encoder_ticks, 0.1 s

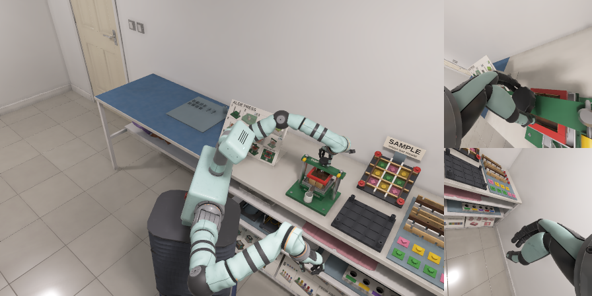R joints -3 107 49 105 131 -97 52, 459 -400 312, 0 0 -100, 100 8 0, 17, tips 13 24 105, 20 54 105, 5 54 105. L joints 140 43 -138 63 163 -124 174, 604 291 236, 1 0 -100, 32 -95 0, 62, tips 12 -2 105, 20 -77 105, 5 -77 106. Torso joints 156. Base. Camera 236 -1008 1240, -10 79 -61, 99 15 3
2015,3264,2610,3241,3535,943,2644,17,13,24,105,20,54,105,5,54,105,3637,2543,480,2761,3902,634,4028,62,12,-2,105,20,-77,105,5,-77,106,156,0,0,2048

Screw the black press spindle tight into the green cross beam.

2015,3264,2609,3241,3535,944,2643,18,13,24,105,20,54,105,5,54,105,3638,2542,480,2763,3902,635,4027,57,12,-6,105,20,-73,105,5,-73,106,156,0,0,2048
